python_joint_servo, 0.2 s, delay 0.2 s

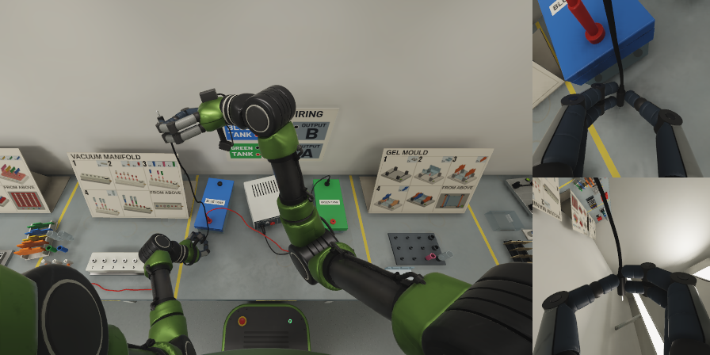R joints -32 26 122 26 -85 -94, 459 218 1461, -18 97 -19, -92 -9 39, 4, tips 0 -11 128, 12 9 130, -12 11 130. L joints 27 -14 89 34 -90 0, 407 254 882, 60 -18 -78, -62 -72 -31, 8, tips 0 13 146, 12 -12 147, -12 -13 147. Torso joints 836. Base. Head 0 57. Camera 103 1 1828, 54 0 -84, 0 -100 0
right.servo_j([-0.550, 0.460, 2.131, 0.462, -1.483, -1.637])
right.gripper.move(0.004)
right.move_thumb(0.000, -0.011, 0.128)
right.move_index(0.012, 0.009, 0.130)
right.move_middle(-0.012, 0.011, 0.130)
left.servo_j([0.479, -0.247, 1.553, 0.596, -1.574, -0.001])
left.gripper.move(0.008)
left.move_thumb(0.000, 0.013, 0.146)
left.move_index(0.012, -0.012, 0.147)
left.move_middle(-0.012, -0.013, 0.147)
torso.move(0.836)
base.move(0.000, 0.000, 0.000)
head.move(0.000, 1.001)

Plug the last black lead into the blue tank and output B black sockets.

right.gripper.move(0.000)
right.move_thumb(0.000, -0.001, 0.122)
right.move_index(0.012, 0.002, 0.126)
right.move_middle(-0.012, 0.002, 0.126)
left.gripper.move(0.000)
left.move_thumb(0.000, -0.004, 0.137)
left.move_index(0.012, 0.001, 0.141)
left.move_middle(-0.012, 0.001, 0.141)
head.move(0.001, 1.001)
